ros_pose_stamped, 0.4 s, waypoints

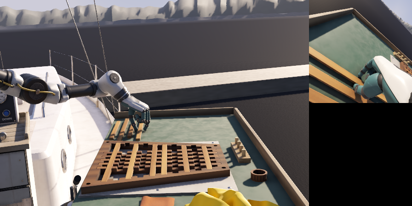R 705 -183 15, 1 -1 -100, 81 -59 1, 11, tips 15 28 124, 15 64 125, 7 44 74, -10 40 66, -21 39 60. Base. Camera -90 -1490 448, 54 81 -21, 83 -56 -5
pose: {position: {x: 0.7049, y: -0.1829, z: 0.0151}, orientation: {x: 0.891, y: 0.454, z: 0.004, w: 0.005}}
gripper: {position: 0.0111}
thumb: {thumb_x: 0.0152, thumb_y: 0.0281, thumb_z: 0.1244}
index: {index_x: 0.0150, index_y: 0.0643, index_z: 0.1253}
middle: {middle_x: 0.0065, middle_y: 0.0440, middle_z: 0.0737}
ring: {ring_x: -0.0097, ring_y: 0.0401, ring_z: 0.0660}
little: {little_x: -0.0209, little_y: 0.0392, little_z: 0.0596}
base: {forward: 0.0000, left: 0.0000, turn_left: 0.000}

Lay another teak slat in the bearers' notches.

pose: {position: {x: 0.7047, y: -0.1833, z: 0.0134}, orientation: {x: 0.891, y: 0.454, z: 0.004, w: 0.006}}
gripper: {position: 0.0000}
thumb: {thumb_x: 0.0152, thumb_y: 0.0340, thumb_z: 0.1245}
index: {index_x: 0.0160, index_y: 0.0593, index_z: 0.1253}
middle: {middle_x: 0.0065, middle_y: 0.0441, middle_z: 0.0738}
ring: {ring_x: -0.0098, ring_y: 0.0401, ring_z: 0.0656}
little: {little_x: -0.0215, little_y: 0.0393, little_z: 0.0590}
base: {forward: -0.0002, left: 0.0000, turn_left: 0.000}
